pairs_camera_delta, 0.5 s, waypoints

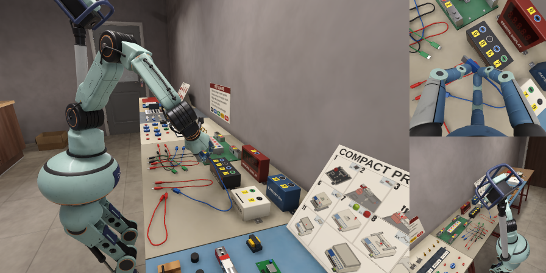R 2 76 848, 29 55 78, 72 41 -56, 8, tips 0 -22 146, 7 3 145, -6 3 145. Base. Camera 499, -1 -94 -33

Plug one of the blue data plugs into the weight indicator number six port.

position x=+32 y=-22 z=+18 rotation rx=-22.3 ry=-8.2 rz=-25.5 grip=-8 thumb thumb_x=+0 thumb_y=+0 thumb_z=+0 index index_x=-6 index_y=-1 index_z=-3 middle middle_x=+6 middle_y=-1 middle_z=-3
